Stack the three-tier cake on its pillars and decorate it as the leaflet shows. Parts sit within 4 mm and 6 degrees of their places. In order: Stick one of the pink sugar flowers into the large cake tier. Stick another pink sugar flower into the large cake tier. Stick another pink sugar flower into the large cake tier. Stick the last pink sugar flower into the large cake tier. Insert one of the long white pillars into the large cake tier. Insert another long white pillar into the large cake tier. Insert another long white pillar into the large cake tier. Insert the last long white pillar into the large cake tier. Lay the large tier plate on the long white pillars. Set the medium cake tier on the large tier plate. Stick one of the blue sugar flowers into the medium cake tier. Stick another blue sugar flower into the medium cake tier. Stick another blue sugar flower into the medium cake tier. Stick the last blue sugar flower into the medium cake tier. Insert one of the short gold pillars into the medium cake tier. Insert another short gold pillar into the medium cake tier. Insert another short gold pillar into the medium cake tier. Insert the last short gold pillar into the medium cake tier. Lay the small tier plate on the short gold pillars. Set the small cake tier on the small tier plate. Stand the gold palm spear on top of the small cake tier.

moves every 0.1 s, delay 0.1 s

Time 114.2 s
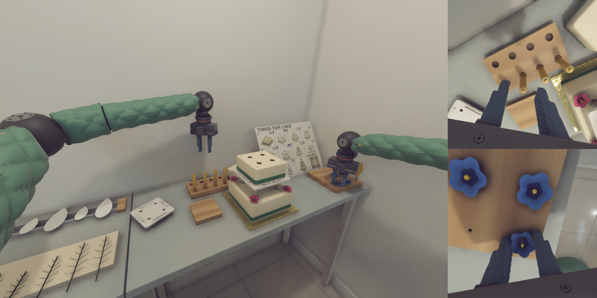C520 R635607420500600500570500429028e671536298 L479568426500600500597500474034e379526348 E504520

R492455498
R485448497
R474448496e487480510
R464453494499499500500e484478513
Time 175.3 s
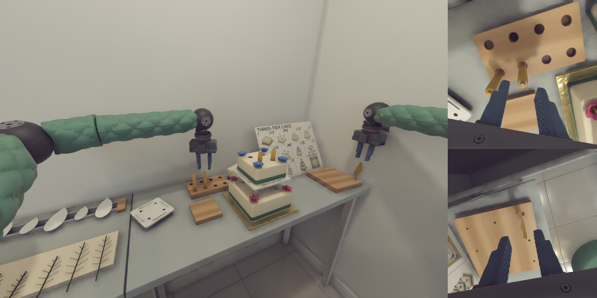C520 R666580432500600500535500406030e664526304 L479586414499600500600501492034e372532346 E504520

L499522500500501499500
L499518499
L499512499
hold
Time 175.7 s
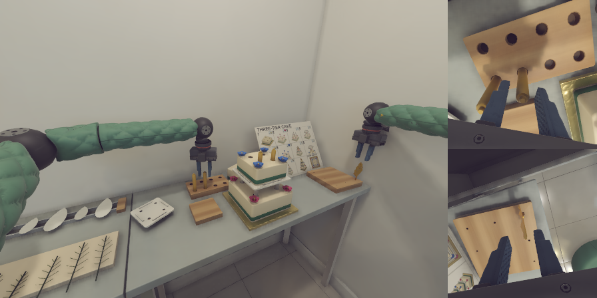C520 R666580432500600500535500406030e664526304 L479594414500600500600500491034e371536346 E504520

hold
L499498499500500500477
L499499499
hold
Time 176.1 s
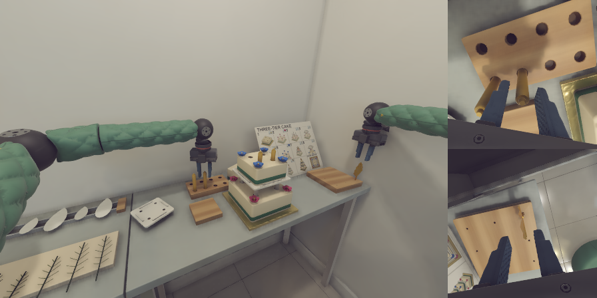C520 R666580432500600500535500406030e664526304 L479594415500600500600500491029e371536346 E504520

hold
hold
hold
L499488499500500500495e507495503
L500475499
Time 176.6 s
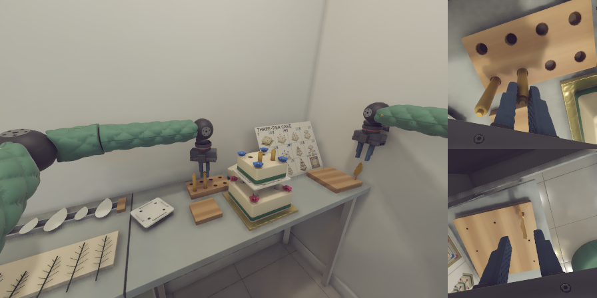C520 R666580432500600500535500406030e664526304 L479593415500600500600500491015e372535346 E504520

L503461498
L508454497
L514450497e520480506
L519449496e524478507
